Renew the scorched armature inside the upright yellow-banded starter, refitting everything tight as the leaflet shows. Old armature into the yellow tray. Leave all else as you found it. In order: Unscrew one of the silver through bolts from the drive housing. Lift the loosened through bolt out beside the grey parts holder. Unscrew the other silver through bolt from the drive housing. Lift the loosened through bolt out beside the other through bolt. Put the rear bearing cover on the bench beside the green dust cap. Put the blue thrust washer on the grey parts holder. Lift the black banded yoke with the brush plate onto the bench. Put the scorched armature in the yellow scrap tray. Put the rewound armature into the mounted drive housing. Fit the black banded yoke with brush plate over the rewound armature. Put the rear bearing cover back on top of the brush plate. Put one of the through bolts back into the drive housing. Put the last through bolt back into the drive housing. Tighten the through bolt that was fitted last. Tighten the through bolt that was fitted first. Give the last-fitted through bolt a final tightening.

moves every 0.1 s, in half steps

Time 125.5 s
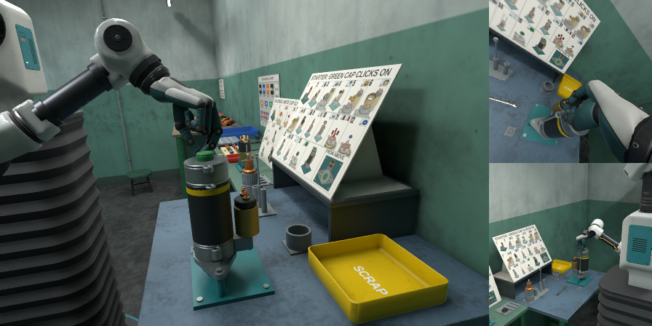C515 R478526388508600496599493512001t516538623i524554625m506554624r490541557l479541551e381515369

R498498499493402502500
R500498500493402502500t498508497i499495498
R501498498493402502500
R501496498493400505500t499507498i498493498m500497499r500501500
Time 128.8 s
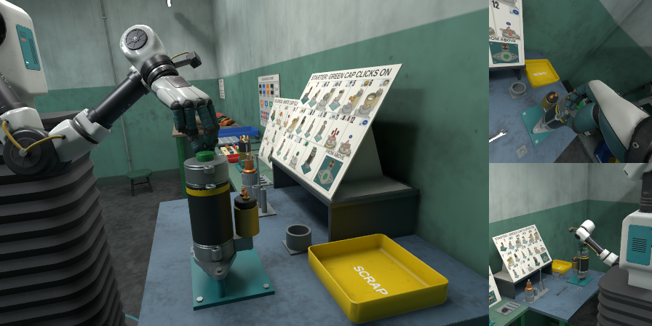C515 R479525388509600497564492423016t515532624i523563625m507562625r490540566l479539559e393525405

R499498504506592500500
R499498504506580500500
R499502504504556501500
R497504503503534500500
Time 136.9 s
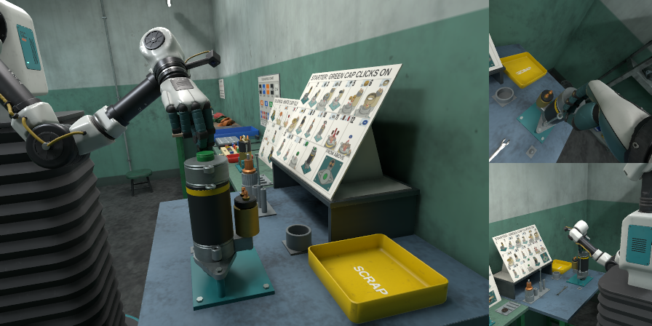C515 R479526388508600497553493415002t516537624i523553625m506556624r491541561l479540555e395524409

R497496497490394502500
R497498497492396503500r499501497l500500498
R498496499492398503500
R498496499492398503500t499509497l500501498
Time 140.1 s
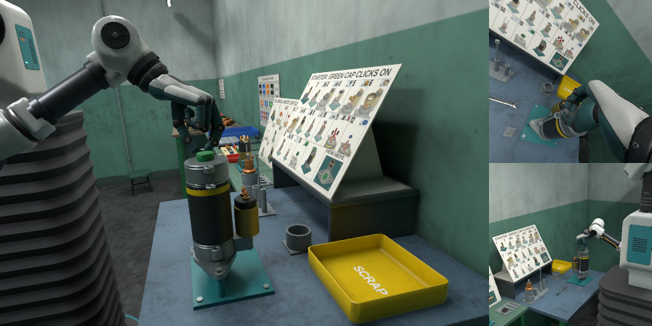C515 R478525388509600497599491495011t515534624i524559624m507559624r490543556l478542551e381516371

R499498504507600498500i500502501m500502501r500498504l500499503
R499500504506600500500t500498501i500502501m500502501r500498507l501498506
R499500504507600501500t500499500m500502501
R499500504508602499500i500501500l501500502
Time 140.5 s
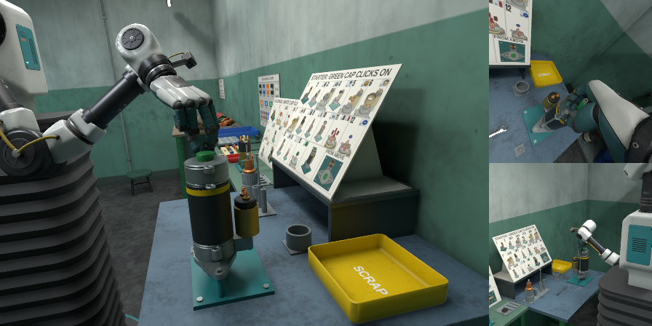C515 R478525388509600498571492430015t515532624i524562626m507562625r490541562l479539556e390526400

R499498504507600498500r500500502l500500502
R499498504506592500500r500500502
R499498504504578501500r500500502
R499502504504556501500r500500502l500500502
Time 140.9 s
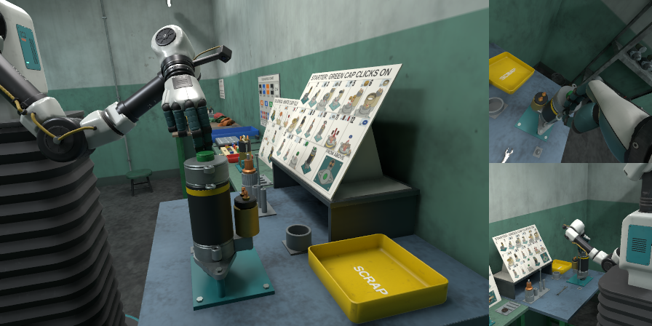C515 R479525388509600497516495401015t515532624i524562625m507562625r490541565l478539558e401521414

R498504506503534500500
R497500503500516500500l501500501
R496498502
hold
Rm500501500
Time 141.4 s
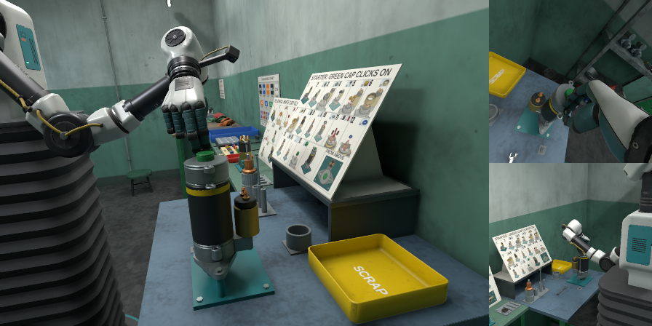C515 R479526388508600496505496400015t515532624i524562625m506562625r490541566l479539559e404519416

Rt500504500i500495500m500496500
hold
Ri500494500m500498501
Rt500498500i500494500m500502500
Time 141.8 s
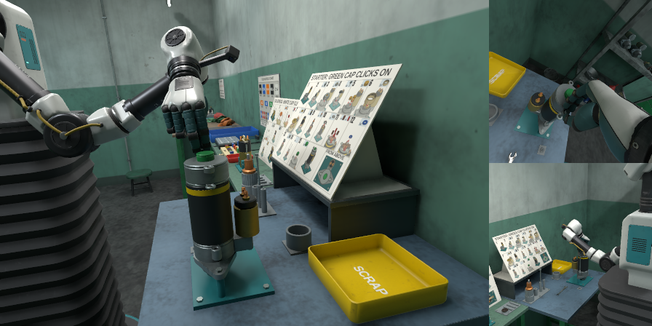C515 R479526388508600496505496400008t515534624i524557626m506558625r490541566l479539559e404519416

Ri500494500m500503500
Rt501501500i500498500m500499500
Rt501506499i499498498m500495499r500500499l500500499
Rt501508498i499498498r500500497l500500498
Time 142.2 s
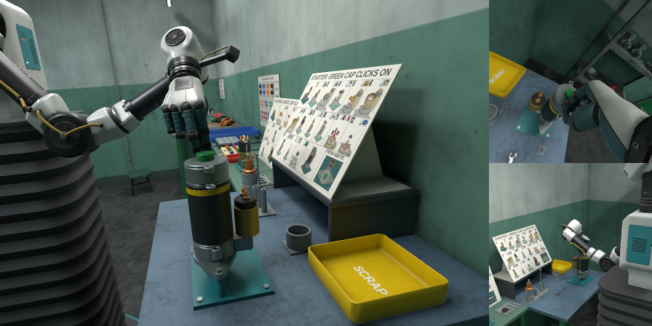C515 R479526388508600496506496400005t515535624i524553625m507557625r490541565l479539559e404519416

R497498503500496500500t501507498i499497499m500496499l500500497
R496496502499474502500t501507498i499497499r500500497
R497498500496446502500t501508498i499496499m499497499r500500497l501500498
R497498500493420502500t501509497i499495498r500500497l501501498
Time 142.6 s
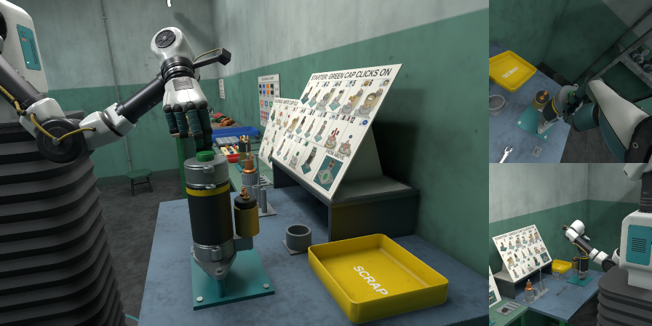C515 R479526388508600497525495403002t516536624i523553625m506555624r490540562l479539556e400521414

R497498500493404502500t500510497m500497499r500500497l501501498
R496496499492394503500r500500497l500500498
R496496499492394503500l500500498
R498498499490396502500r500501498l500500498
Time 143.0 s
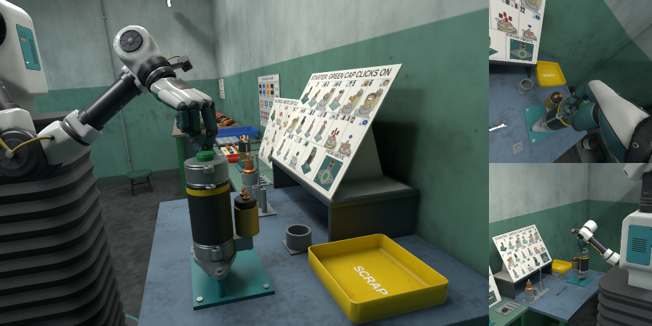C515 R478526388508600497587492452001t516537624i524553625m506554624r490540558l479540553e389526397

R498496499490398502500
R497496500492398503500
R498498499493398505500t499509497r499501499l500501499
R498498499493400505500
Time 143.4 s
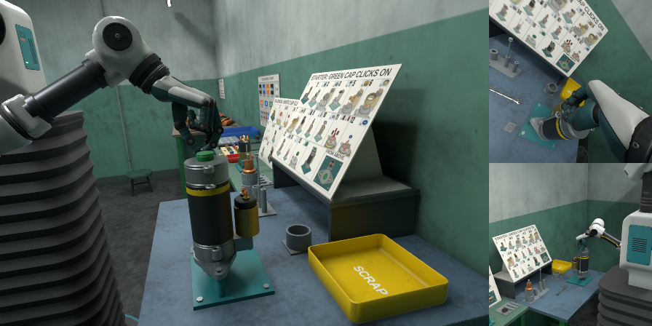C515 R478526388508600496597494525001t516538623i524553625m506554624r490542557l479541552e381514368

R498498499495404503500i498493498
R500498500495404503500r500501499l500501499
R500498500495404503500
R498498499493404505500
